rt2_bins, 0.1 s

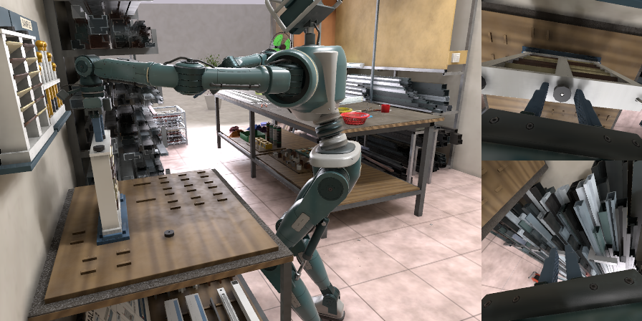R 557 -71 354, 80 17 -57, 56 11 82, 13. L 565 511 296, 1 0 -100, 60 -80 1, 46. Base. Camera -245 1321 532, 37 -88 -30, -92 -38 -3

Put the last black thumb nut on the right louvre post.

0 128 128 128 128 128 128 225 128 128 135 128 128 128 149 128 128 128
